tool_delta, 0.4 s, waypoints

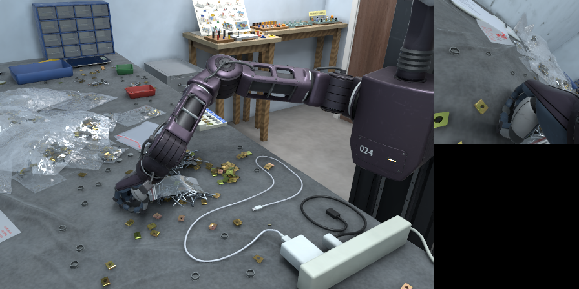R -194 515 666, 0 100 0, -93 0 37, 6, tips 15 26 90, 15 51 91, 6 37 56, -8 34 51, -18 33 46. Base. Camera 512, 0 45 89, 100 -1 0

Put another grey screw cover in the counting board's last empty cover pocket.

R491503471500500499496t500502499i500498499m500500500r500501499l500501499 B500500500
